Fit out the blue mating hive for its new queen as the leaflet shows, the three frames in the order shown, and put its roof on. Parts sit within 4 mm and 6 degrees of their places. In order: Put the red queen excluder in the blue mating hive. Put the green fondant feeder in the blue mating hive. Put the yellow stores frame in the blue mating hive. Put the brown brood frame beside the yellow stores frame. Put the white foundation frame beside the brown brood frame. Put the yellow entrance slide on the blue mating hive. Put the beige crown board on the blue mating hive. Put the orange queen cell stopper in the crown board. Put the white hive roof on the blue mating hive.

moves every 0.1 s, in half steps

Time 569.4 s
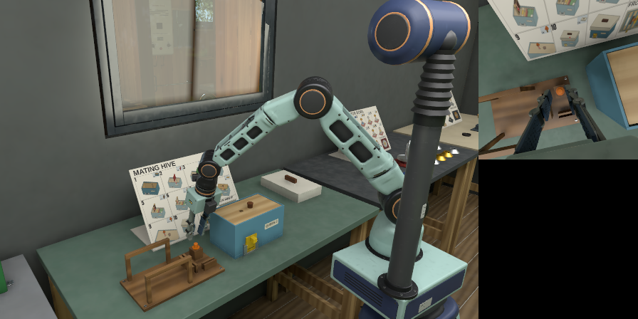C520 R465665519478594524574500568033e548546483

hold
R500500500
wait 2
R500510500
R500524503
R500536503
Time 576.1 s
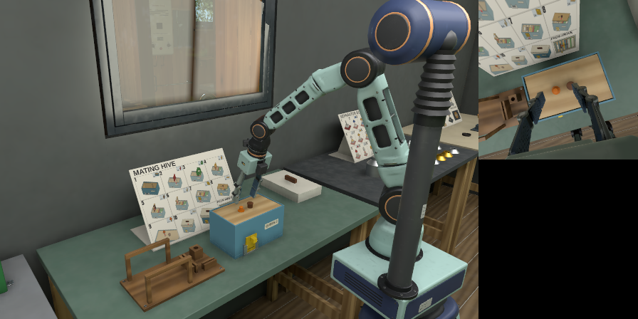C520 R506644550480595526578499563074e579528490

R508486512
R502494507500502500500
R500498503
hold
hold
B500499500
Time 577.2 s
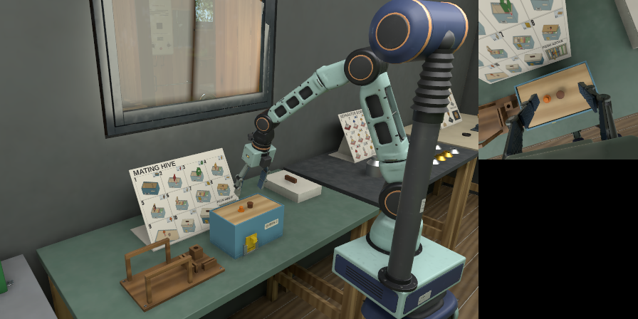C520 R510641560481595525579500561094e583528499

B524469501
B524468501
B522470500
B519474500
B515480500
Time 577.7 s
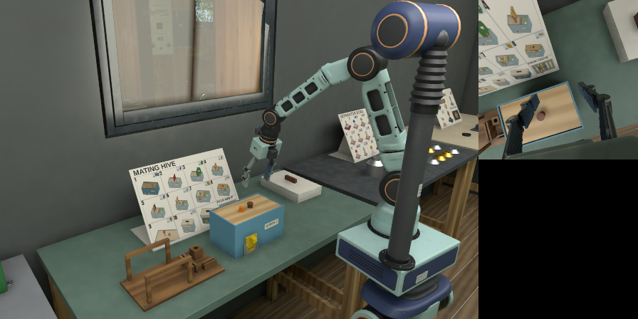C520 R517642579481595525579500561094e590528518

B510487501
B504494500
hold
hold
hold
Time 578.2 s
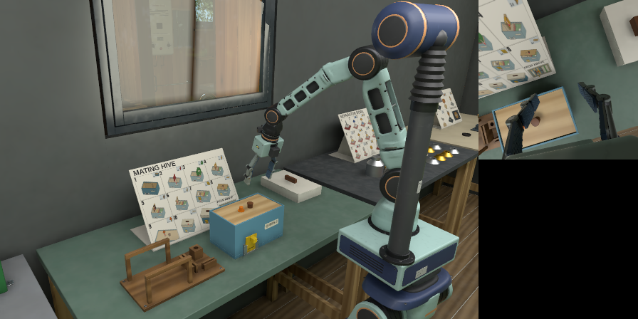C520 R519642583481595525579500561094e592528522

hold
R507502514500504500500
R515506532498510499500
R529514558496520499500
R539518577496530499500
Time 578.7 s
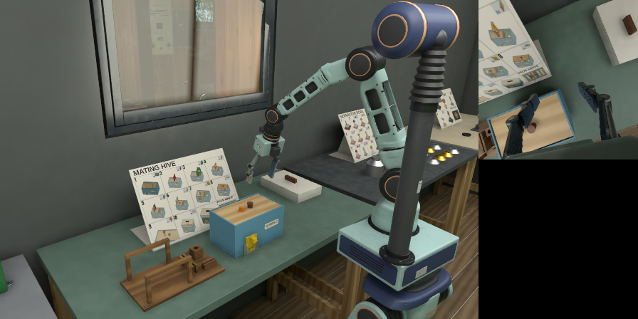C520 R522643590484595525584500555094e590529525

R546518591494542498500
R547520595495550496500
R546520596498558496500
R547520595500564494500
R549520596501568496500
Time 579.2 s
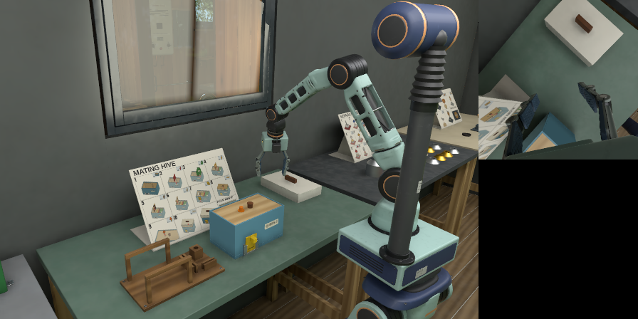C520 R534648615500597525600498508094e580537536

R549520596504568495500
R547518595508566494500
R546518596510564495500
R546520596511558496500
R549522596513550498500
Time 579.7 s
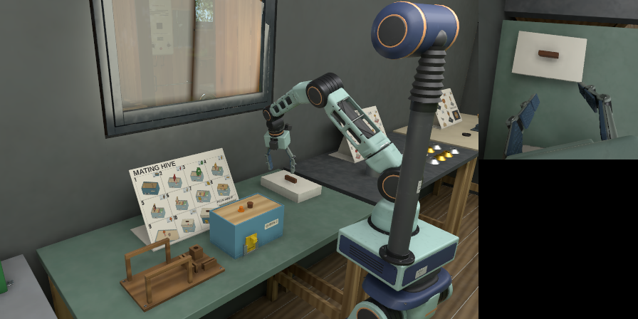C520 R547654642519595524586496448094e568554551

R547522595513540498500
R546522593511534496500
R539524582508526497500
R533524569507520498500
R521520545506512500500
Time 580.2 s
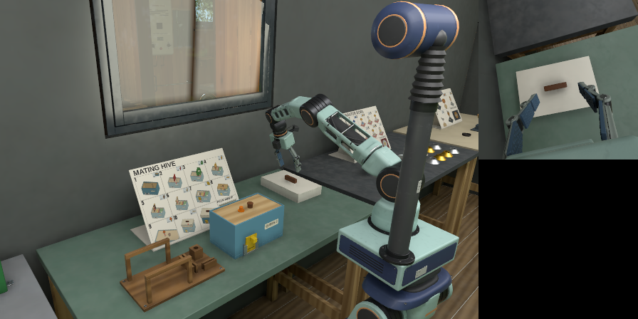C520 R559660665530593524566498425094e567574568

R510518525506506500500
R502510510
R500502503
hold
R500500500500500500500
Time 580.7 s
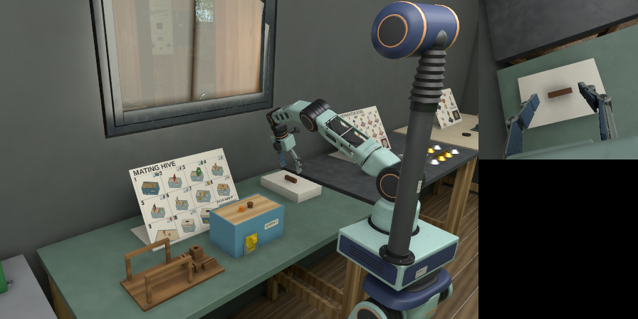C520 R560662668530592525563500423094e568578570

hold
R500500500
hold
hold
R500510500
R500520500
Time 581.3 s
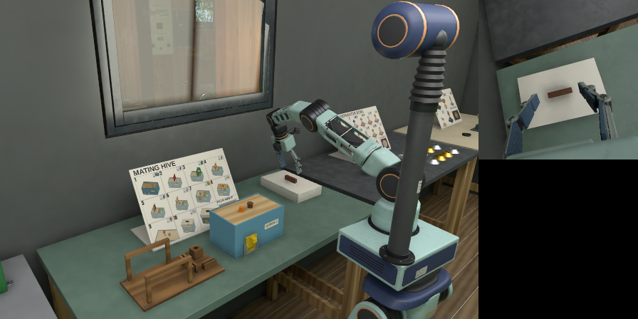C520 R560664668530592525563500423094e568578571

R500532500
R500538500
R500540500
R500540500
R500532500
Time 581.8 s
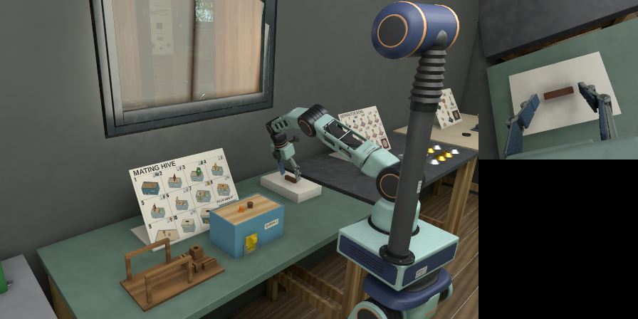C520 R560674668531592525563500423094e567583572

R500520500
hold
hold
R500500500500500500465
hold
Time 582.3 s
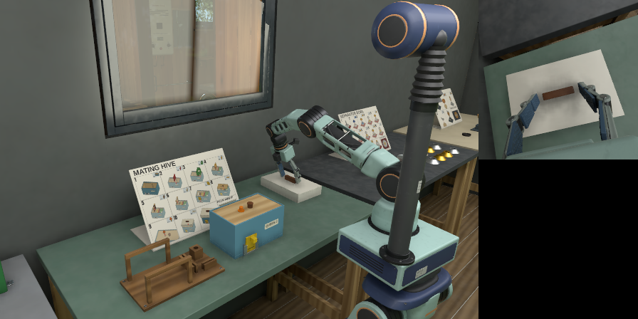C520 R560675668530592525563500423091e566584572

hold
hold
hold
hold
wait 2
R500490500
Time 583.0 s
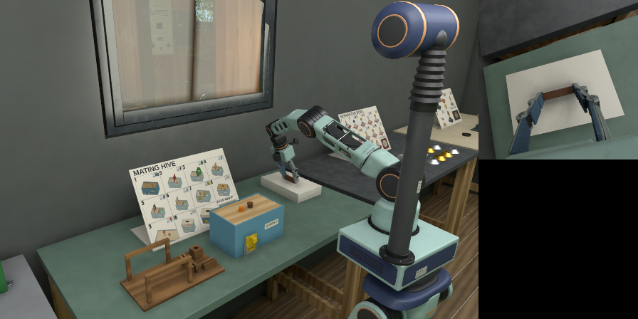C520 R560675668531592525563500423069e566584572

R498480496
R492466479499496502500
R485458460496490502500
R476448436496484502500
R472446417494480500500
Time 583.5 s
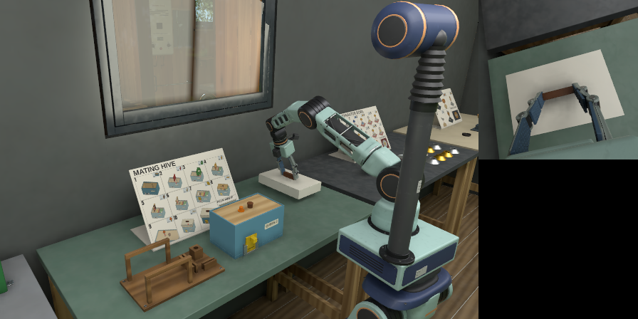C520 R557667660527593525569500428069e565572565

R470446410493478502500
R470450410492474503500
R472452414492470501500
R472454417492466501500
R475458422492466503500
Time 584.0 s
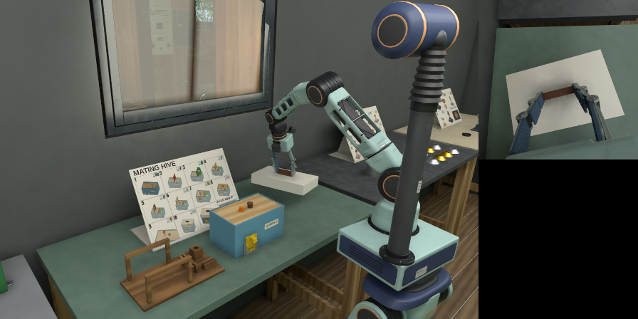C520 R549654636518595527586498449069e569549546

R477460426492466503500
R477462432495466503500
R479466436495466503500
R479468439495464503500
R482466442496464502500
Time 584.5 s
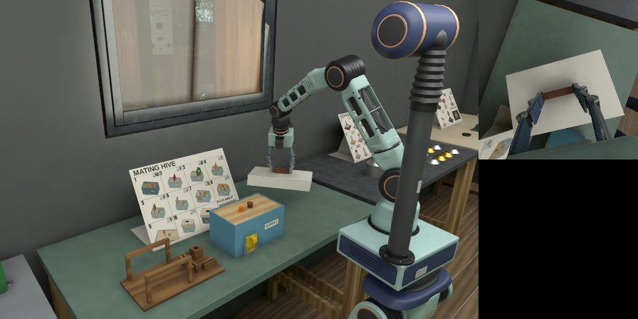C520 R543644617506596526598499481069e580536534

R480468440497464503500
R479472439499466504500
R475478438500466503500
R467482437500464503500
R464486434500464503500
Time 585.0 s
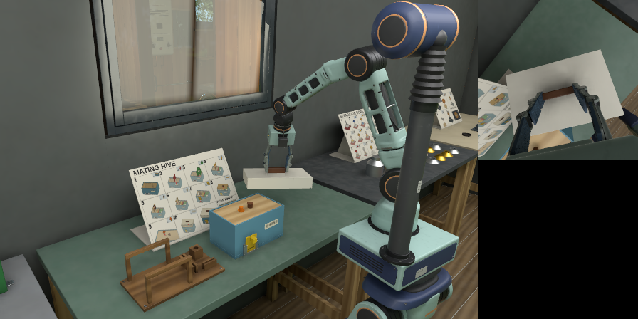C520 R537638601494596526599502515069e592528525

R460486433502464504500
R457488428503464503500
R454488425503466503500
R449490418503468503500
R446490413505468504500
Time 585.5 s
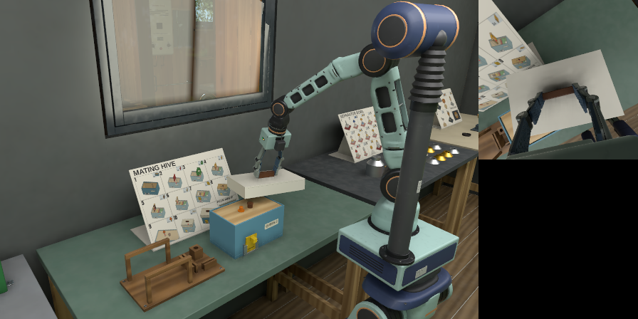C520 R525635580483595526588503547069e598525517

R445492412505472504500
R445492412503476503500
R449498421503480503500
R457504433503484503500
R471508454502490501500
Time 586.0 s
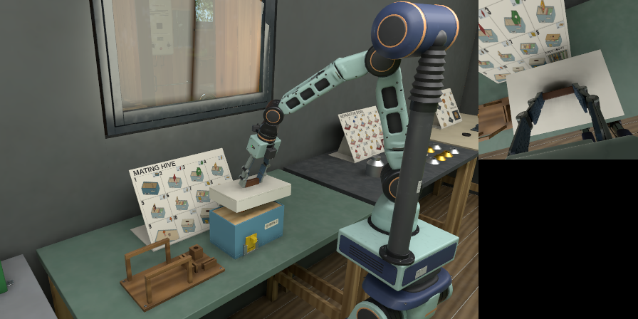C520 R511634558475593525576503565069e598524513

R486510474500494500500
R495506490
R500502497
hold
hold
hold
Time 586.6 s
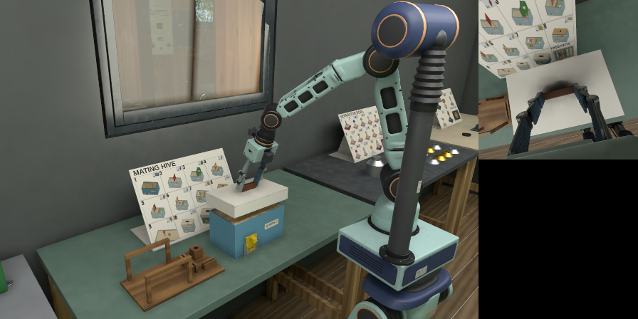C520 R509636555474593525574503567069e597525512

R500512500
R500526500503500500500
R502528501
R501520498
R501510496
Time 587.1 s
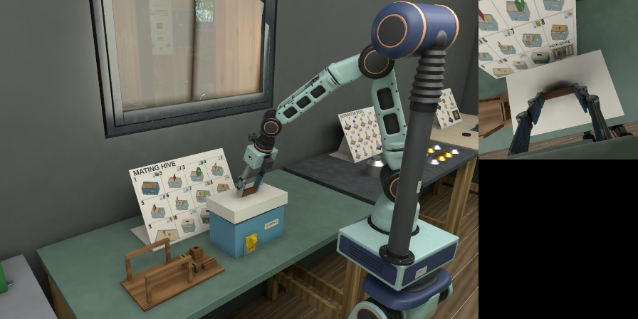C520 R509641555475593526574502567069e594525513

R501504493
R501506493503500500500
R501510493504500501500
R501512496506500502500
R501510498506500502500
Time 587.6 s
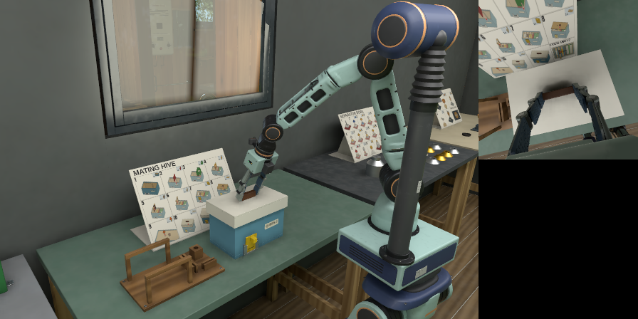C520 R509644553474592529574500567069e593526512

R501510498
R500506500
R502502501501500498500
hold
hold
R500502500500500500516
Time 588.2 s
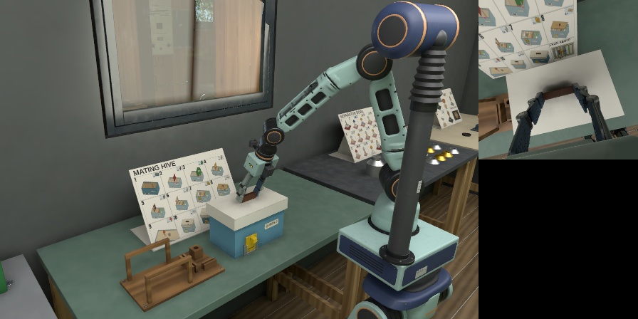C520 R509646553473592530574500567069e592526511

hold
hold
hold
hold
hold
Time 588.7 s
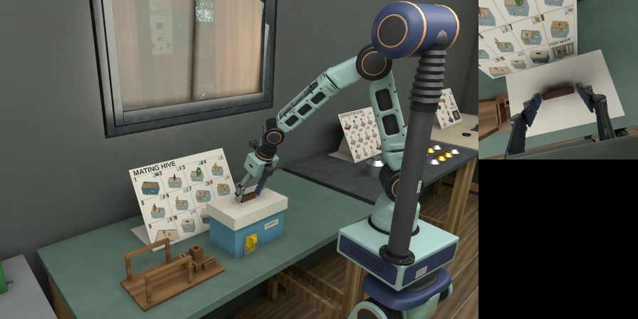C520 R509646553473592530574500567085e592526511

R504488495
R507478492
R505482494
Re508498507
hold
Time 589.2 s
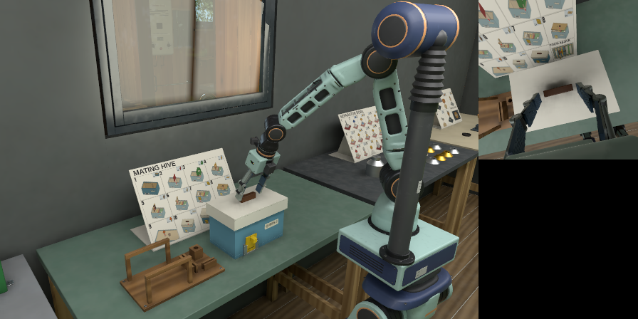C520 R510643552473592530574500567085e595525511

Re504500514
R501496498500498500524
R504468495
R506436490500500500500
R507422492
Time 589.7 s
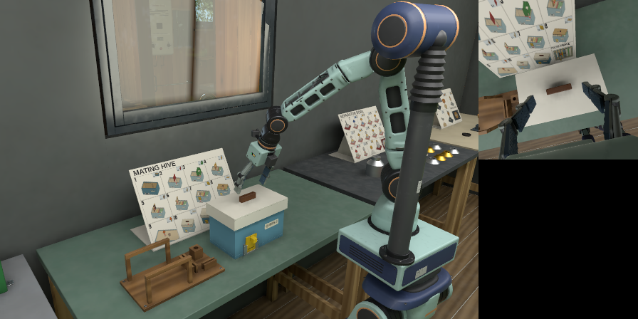C520 R511633551473591530574500567109e601524512

R501432498
R499454502
R500472500
R500486500
hold
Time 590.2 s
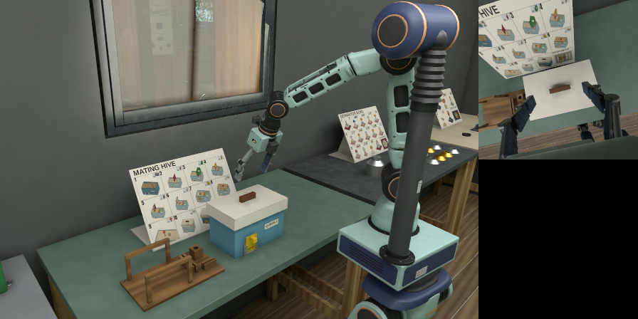C520 R511624551473592530574500567109e606522510

hold
hold
hold
hold
hold
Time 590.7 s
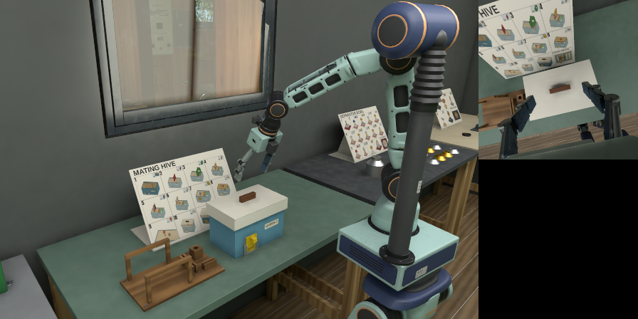C520 R511624551473592530574500567109e606522510

hold
hold
hold
hold
hold
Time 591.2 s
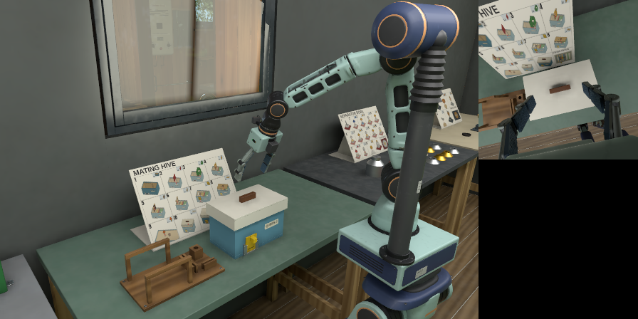C520 R511624551473592530574500567109e606522510

done
